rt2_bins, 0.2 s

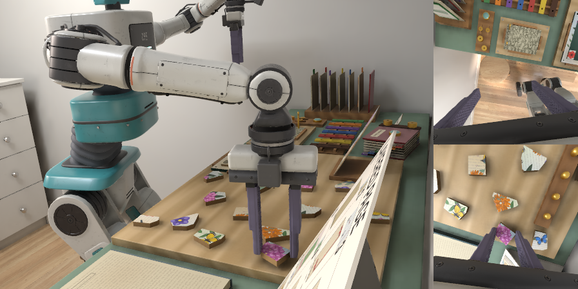R 503 -534 845, 0 0 -100, 99 -13 0, 47. L 370 328 1054, 0 0 -100, 0 -100 0, 128. Base. Camera 518 -1116 1203, -16 94 -30, 99 15 -7

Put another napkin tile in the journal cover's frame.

0 131 148 142 128 128 132 181 128 128 128 128 128 128 0 128 128 128
